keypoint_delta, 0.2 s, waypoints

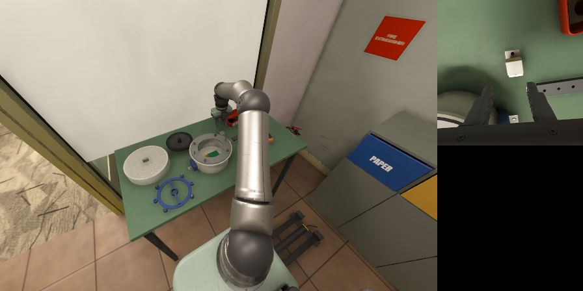R 17 619 749, 0 100 0, 90 0 44, 44. Base. Camera 723, 0 73 68, 100 0 0

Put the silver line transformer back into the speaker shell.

R504532511502500496498500504 B500500500
